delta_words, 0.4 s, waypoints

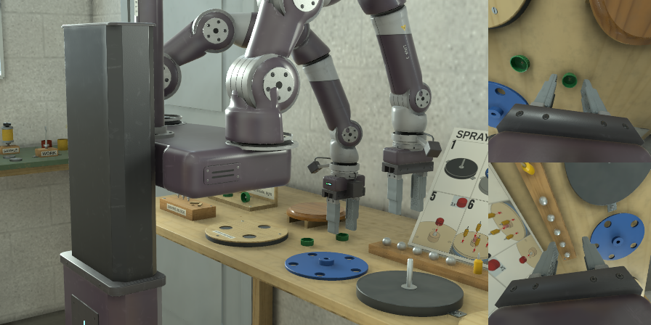R 334 319 1350, 1 100 0, -88 1 -47, 48. L 234 415 1546, -1 100 0, 80 1 59, 48. Base. Camera 447, 0 17 99, 100 -1 0

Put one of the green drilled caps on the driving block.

R right 0 L down 13 tipaway 0 B500500500
